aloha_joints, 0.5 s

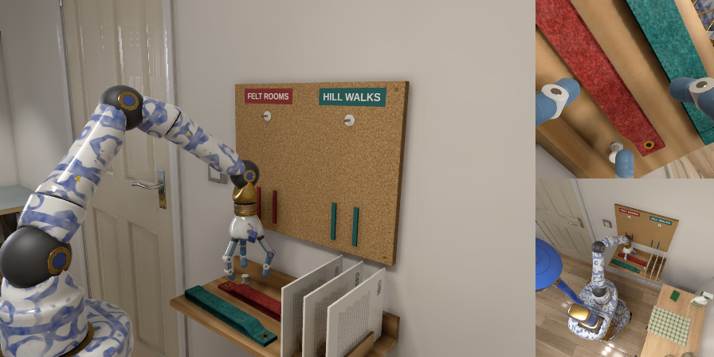R joints -21 37 -38 99 23 53 -139, 526 -68 104, -3 -5 -100, -40 92 -3, 83, tips 0 -50 147, 43 24 147, -43 24 147. Torso joints 516. Base. Camera -174 -738 554, 74 64 -21, 65 -76 0
[-0.369, 0.648, -0.663, 1.732, 0.409, 0.933, -2.430, 0.58, 0.000, -0.050, 0.147, 0.043, 0.024, 0.147, -0.043, 0.024, 0.147, 0.516, 0.000, 0.000, 0.000]

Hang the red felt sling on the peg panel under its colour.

[-0.287, 0.755, -0.564, 1.638, 0.485, 0.892, -2.485, 0.59, 0.000, -0.049, 0.147, 0.043, 0.025, 0.147, -0.043, 0.024, 0.147, 0.516, 0.000, 0.000, 0.000]
